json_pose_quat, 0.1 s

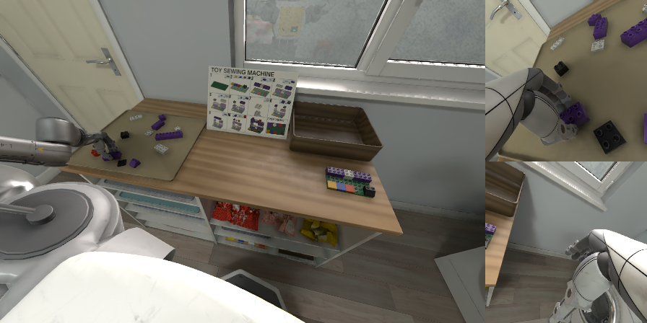R 463 -469 248, 0 0 -100, 97 -26 0, 104, tips 9 -10 133, 25 112 135, 7 113 135, -11 113 131. L 348 765 26, 0 0 -100, -76 -65 0, 25, tips 15 -28 134, 26 -70 135, 7 -70 135, -11 -43 68. Base. Head 24 48. Camera 124 33 534, 61 27 -74, 41 -91 0
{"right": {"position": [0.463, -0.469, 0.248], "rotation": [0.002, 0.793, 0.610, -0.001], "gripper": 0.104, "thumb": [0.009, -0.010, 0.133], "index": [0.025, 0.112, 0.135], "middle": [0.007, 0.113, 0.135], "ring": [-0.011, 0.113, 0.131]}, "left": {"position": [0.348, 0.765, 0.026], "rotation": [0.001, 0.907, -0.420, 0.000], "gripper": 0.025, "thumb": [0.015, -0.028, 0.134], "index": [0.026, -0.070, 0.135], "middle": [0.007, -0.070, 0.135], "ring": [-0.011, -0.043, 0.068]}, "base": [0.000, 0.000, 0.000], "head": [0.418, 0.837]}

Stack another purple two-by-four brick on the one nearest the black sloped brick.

{"right": {"rotation": [0.001, 0.793, 0.610, 0.000]}, "left": {"position": [0.349, 0.765, 0.036], "gripper": 0.011, "thumb": [0.019, -0.064, 0.120], "index": [0.023, -0.051, 0.129], "middle": [0.006, -0.053, 0.127], "ring": [-0.011, -0.043, 0.066]}}
